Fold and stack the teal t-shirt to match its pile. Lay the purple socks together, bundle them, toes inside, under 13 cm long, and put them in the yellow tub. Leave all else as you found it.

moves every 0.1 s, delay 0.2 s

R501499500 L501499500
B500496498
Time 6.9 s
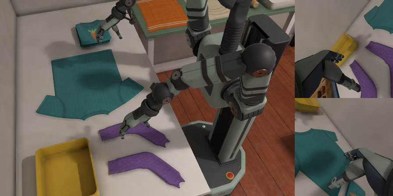C549 R461694503500600499405500470081t513490603i518589604m503590605r489590602e548623497 L493706388500600500595500531080t513510603i518411604m503411605r489410602e580624391

B501486494
B503473488
B503460482
B504450477
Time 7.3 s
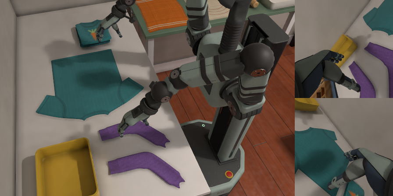C549 R461694506500600500404500471081t513490603i518589604m503590605r489590602e547623500 L491706391500600501596500530080t513510603i518411604m503411605r489410602e578624394

B504444474
B504441473
B504442474
B504447476
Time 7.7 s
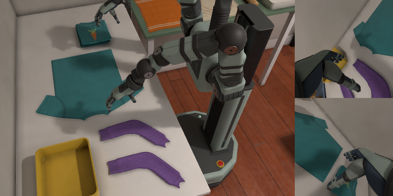C549 R455695543501600499402500479081t513490603i518589604m503590605r489590602e541623530 L476706426501600500598499522080t513510603i518411604m503411605r489410602e563624421

B503455480
B503465484
B502478490
B501491496
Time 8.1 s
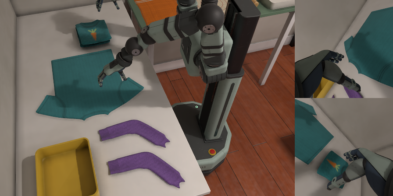C549 R453695572500600499401500485081t513490603i518589604m503590605r489590602e538623552 L466706453501600500599500515080t513510603i518411604m503411605r489410602e553624442

hold
hold
hold
hold
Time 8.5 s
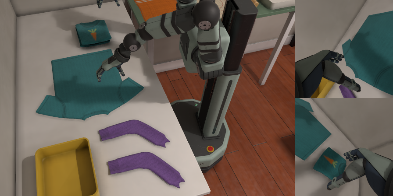C549 R453694573500600500401500486081t513490603i518589604m503590605r489590602e538623554 L466706455500600500599500515080t513510603i518411604m503411605r489410602e552624444

hold
hold
hold
hold
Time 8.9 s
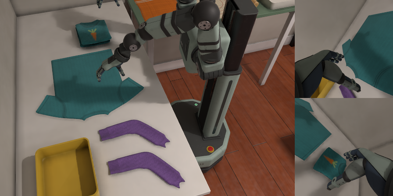C549 R453694574500600499401500486081t513490603i518589604m503590605r489590602e537623554 L465706456500600500599500515080t513510603i518411604m503411605r489410602e552624444

hold
hold
R501500500 L501500500
R501500500e496495500 Le495496500
R501500500e493491500 L501500500e492491499
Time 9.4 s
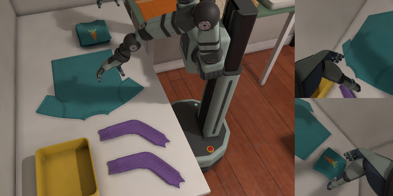C549 R453694574500600499401500486081t513490603i518589604m503590605r489590602e537623554 L465706455500600500599500515080t513510603i518411604m503411605r489410602e552624444

Re492488500 Le490489499
Re491486500 Le489487499
Re490485500 Le487486500
R501500500e489484501 L501500500e486485500
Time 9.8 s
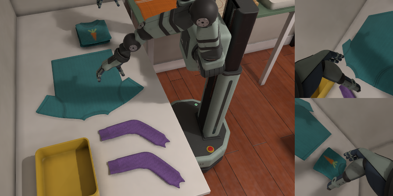C549 R453694574500600499401500486081t513490603i518589604m503590605r489590602e535619554 L465706455500600500599500515080t513510603i518411604m503411605r489410602e549621444

Re488484501 Le485486499
Re488485501 Le486487499
R501500500e489487501 Le487488500
Re490489501 L501499500e488490500
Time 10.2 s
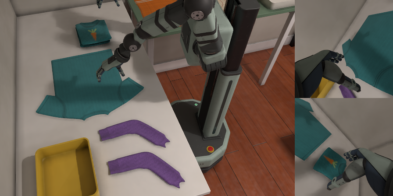C549 R453694574500600499401500486081t513490603i518589604m503590605r489590602e531612554 L465706455501600500599499515080t513510603i518411604m503411605r489410602e544614444

R501499500e491491501 Le491492500
Re494494501
hold
hold
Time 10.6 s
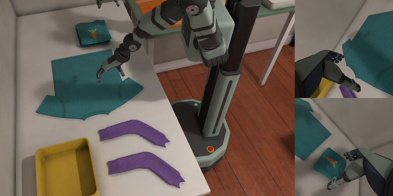C549 R453694574500600499401500486081t513490603i518589604m503590605r489590602e527606555 L465706455500600500599500515080t513510603i518411604m503411605r489410602e539609444

hold
hold
R501500497t500502501i500498501m500498500r500498500 L502499502t500498501i500502501m500502500r500502500
R500502493500499500500t500505501i500495501m500494500r500495500 L504500505500499500500t500495501i500505501m500506500r500506500
R500506487500498500500t500508501i500492501m500491500r500492500 L508503510t500492501i500508501m500509500r500509500
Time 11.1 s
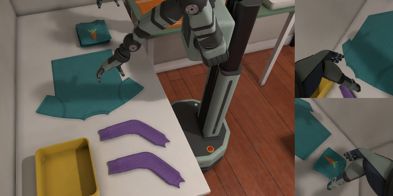C549 R453694574500600499401500486081t513490603i518589604m503590605r489590602e527606555 L465706455500600500599500515080t513510603i518411604m503411605r489410602e539609444

R499510482500498500500t500510500i500490500m500490500r500490500 L511505515500498500500t500490500i500510500m500510500r500510500
R498514477500497500500t500510500i500490500m500490500r500489500 L514508519500497500500t500490500i500510500m500510500r500510500
R498518474500496500500t500511500i500490500m500490500r500489500 L515511521500497501500t500489500i500510500m500511500r500510500
R497521473500496501500t500511500i500490500m500489500r500489500 L516515522500496501500t500489500i500510500m500511500r500511500
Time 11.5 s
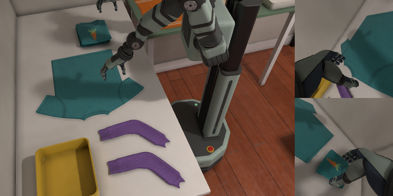C549 R452699566501600499402501482063t513502604i518576605m503577605r490578602e525608551 L470709462501600500598499518062t513498604i518424605m503423605r490423602e539608449

R497524474500496501500t500505500i500498500m500499500r500495500 L516517521500496500500t500495500i500502500m500501500r500506500
R497525476500496500500t501519498i500491499m500495499r500495500e484509496 L515518519500496499500t501481498i500509499m500504499r500505500
R497526478500496500500t500501500i500498500m500497500r500498500e483509500 L514519517500496500500t500499500i500502500m500503500r500501500
R497527481500496501500t500502500i500497500m500498500r500498500e481511501 L514520516500496500500t500498500i500503500m500502500r500502500
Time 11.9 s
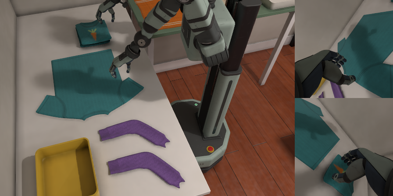C549 R451708556500600500403500477046t513511604i518569605m503570605r490568602e521611546 L475715470500600500597500523046t513489604i518431605m503430605r490432602e536608458

R497528483500496501500t499495500i500501500m500498500e479512505 L513521514500497500500t499505500i500499500m500502500e482513518
R496529485500497500500t500498500e478515504 L511522511500497500500e478516510
R496530486500498500500 L510524509t500502500e475519507
R496532488 L509526508500499500500e474522508
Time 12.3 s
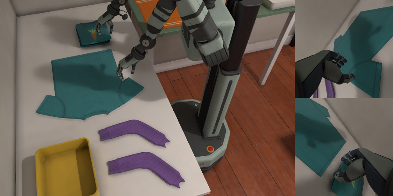C549 R449722547500600500404500471039t513514604i518566605m503566605r490566602e511617547 L481725477500600500596500529039t513486604i518434605m503434605r490434602e528614469

R497532490 L508527506e473525506
R498529493 L507525505e474526502
R499524495e483517503 L506520503e477524499
R500516497e487511509 L504514501e483518497
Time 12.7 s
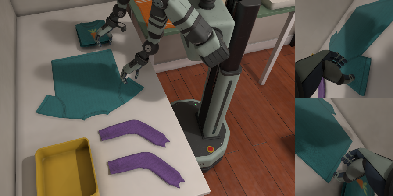C549 R447735543500600500404500470039t513514604i518566605m503566605r490566602e504624545 L484736480501600500595500530040t513487604i518434605m503434605r490434602e519621472

R500509499e492507509 L503508501e489512496
R501504500 L502503501501500501500
hold
R501499499 L501500499
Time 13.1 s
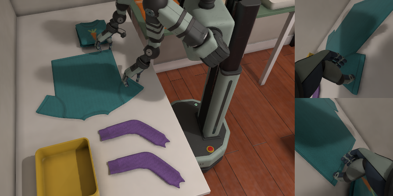C549 R446741542500600500405500470039t513514604i518566605m503566605r490566602e498629547 L485741481500600500596500530040t513487604i518434605m503434605r490434602e512629471

hold
hold
R501499500
R502498500
L502499500
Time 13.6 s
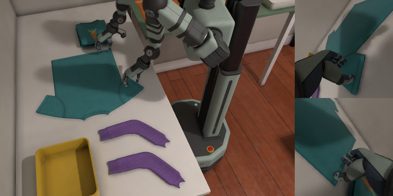C549 R446741542500600500405500470039t513514604i518566605m503566605r490566602e498630548 L485741481500600500596500530040t513487604i518434605m503434605r490434602e511630471

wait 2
L501499499
hold
R502500500 L502500500
R502502501500499501500 L503502501499500501500e495506500
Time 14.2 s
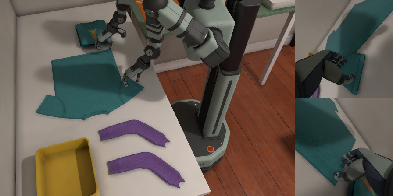C549 R447741542500600500404500470039t513514604i518566605m503566605r490566602e498629548 L485741481500600500596500530040t513487604i518434605m503434605r490434602e512629471

R503504502500499502500 L504504501499500502500e493511502
R504506503499500503500 L504506501499500503500e492512505
R504506502499500503500 L504506501499500503500e493513506
R504505502499500502500 L504505501e494512504
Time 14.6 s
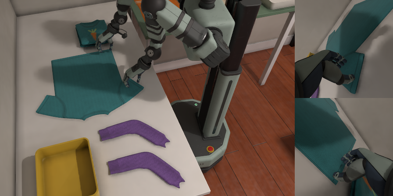C549 R447742542498600499405498470039t513514604i518566605m503566605r490566602e497630548 L486743481498600499595502530040t513487604i518434605m503434605r490434602e510631472

R503503501500500502500 L503503500500500501500e496508502
L502501500500500501500e497505500
Le498503499
hold
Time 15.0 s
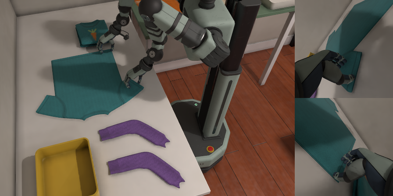C549 R448745543495600499405495470039t513514604i518566605m503566605r490566602e496632549 L487745481495600498595505530040t513487604i518434605m503434605r490434602e508636474

hold
R501501500 L501502499
R501502500 L501503499e495506494
Le496506494
hold
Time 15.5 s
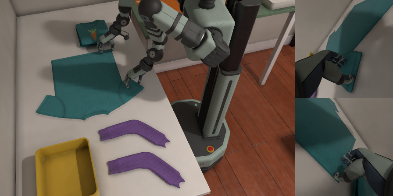C549 R448745543495600499405495470039t513514604i518566605m503566605r490566602e496632549 L487745481495600498595505530040t513487604i518434605m503434605r490434602e507637474

hold
hold
R501501500 L501501500e497504496
R501502499 L501502500e495507494
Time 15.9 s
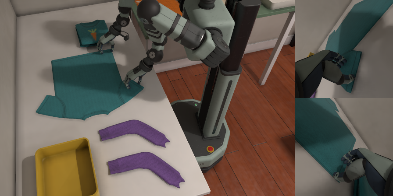C549 R448745543495600499405495470039t513514604i518566605m503566605r490566602e495633549 L487745481495600498595505530040t513487604i518434605m503434605r490434602e506638473

Le496505495
hold
R501499500
hold
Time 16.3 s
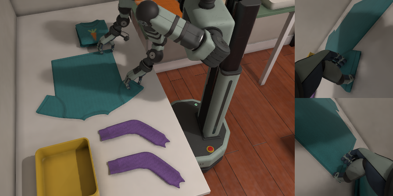C549 R448746543495600499405495470039t513514604i518566605m503566605r490566602e495633549 L487746481495600498595505529040t513487604i518434605m503434605r490434602e505639471

L501500500
R501501500 L501501500
R501502500 L501502500
L501502500
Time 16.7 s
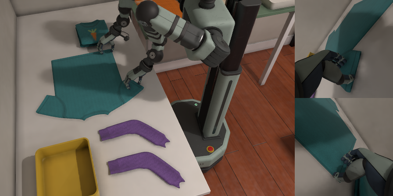C549 R448746543495600499405495470039t513514604i518566605m503566605r490566602e495633549 L487746481495600498595505529040t513487604i518434605m503434605r490434602e505640472

hold
hold
Rt500499500
hold
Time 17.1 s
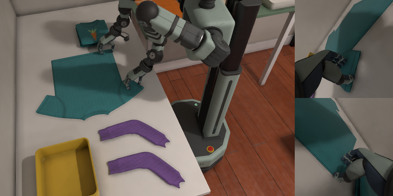C549 R448746543495600499405494470039t513514604i518566605m503566605r490566602e494634549 L487747481495600498595505529039t512487604i518434605m503434605r490434602e505640472

R501501500 L501502500
R501502500 L501503500
R501503500 L501504499
Lt501500501
Rt499498501
hold
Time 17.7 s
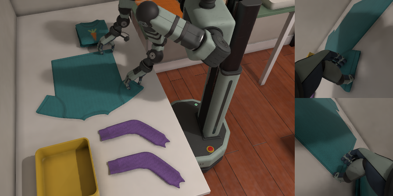C549 R448747543495600499405494470039t513514604i518566605m503566605r490566602e494634549 L487747481495600498595505529039t513486604i518434605m503434605r490434602e505640471

L501504500
hold
hold
R500504500501500497500 L500504499501499497500t500502500
R500503500502500494500 L500504499502499495500
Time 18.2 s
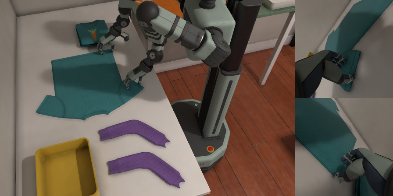C549 R448746543495600499405495470039t513514605i518566605m503566605r490566602e494634549 L487747481495600499595505529039t513486605i518434605m503434605r490434602e505640471

L500503499501500497500
R501502500500500499500
L501502500500500500500t501501501m500500501
Rm500501501
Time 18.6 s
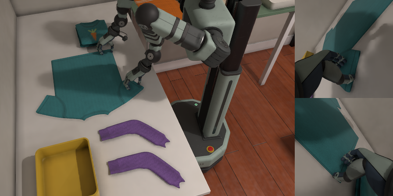C549 R448747543500600500405500470040t512513605i518565605m503565605r490566602e495633548 L487747481500600500595499530039t513487604i518435605m503435605r490434602e505639466

hold
Rt500502500i500499501m500499501r500498500 Lt500498500i500501501m500501501r500502500
R501502500t500506499i500495500m500496500r500495500 Lt500495499i500505500m500505500r500505500
R500501499m500495500r500495500 L500502499t500494499r500505500
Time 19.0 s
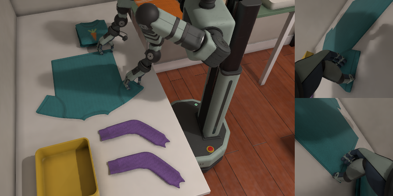C549 R448747543500600500405500470039t512513605i518565605m503565605r490566602e495633548 L487747481500600500595499530039t513487605i518435605m503435605r490434602e505639466

R499502499t500505500i500495500m500495500r500495500 L498502499i500506500m500505500r500505500
R499501499t500504500i500495500m500495500r500495500 L498502499t500496500i500505500m500505500r500505500
R499501499t500504500i500496500m500496500r500495500 L499502499t500496500i500505500m500505500r500505500
R499501499t500504500i500495500m500495500r500495500 L499502499t500496500i500505500m500505500r500505500
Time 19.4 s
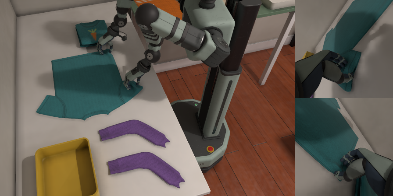C549 R447747543500600500405500470029t512518604i518560605m503560605r490560602e495634548 L486747481500600500595500530029t512482604i517440605m503441605r490440602e505639465

R499501499t500504500i500495500m500496500r500495500 L499502499t500496500i500505500m500505500r500505500
R499501499t500504500i500495500m500496500r500495500 L499502499t500495500i500505500m500505500r500505500
R499501499t500504500i500495500m500495500r500494500 L499502499i500505500m500505500r500505500
R499501499t500504500i500495500r500494500 L498502499t501495500i500505500m500505500r500505500
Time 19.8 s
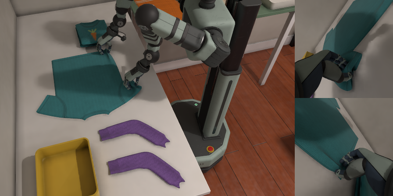C549 R446747542500600500405500470018t513524605i518554605m503554605r490553602e494634548 L485747481500600500595500530019t512479605i517447605m504447605r490447602e504639464

R499501499t500505500i500495500m500496500r500494500 L498502499t501495500i500506500m500505500r500505500
R499502499t500505500i500495500m500495500r500494500 L499502498t501495500i500506500m500505500r500505500
R499502499t500505500i500494500r500494500 L499502498t500494500i500506500m500505500r500506500
R499501499t500506500i500494500m500495500r500494500 L499502499t500494500i500506499m500505500r500506500
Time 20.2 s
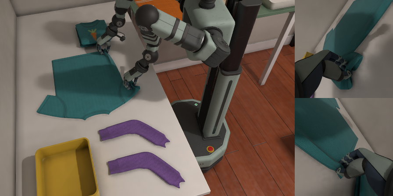C549 R445747542500600500405500470008t513528605i518548606m503549605r490546603e494634548 L483747480500600500595500530008t513474605i518453606m503453605r490453602e504639463

Rt500507499i500494499m500495500r500494499 Lt500494500i500507499m500505500r500506500
Rt500508499i500493498m500495500 L500502499t500493500m500505500r500505500
Rt500505500i500493498m500495500 Lt501490497m500503498
R501502499t500503499m500494499 Lt503472488i498514493m501508495
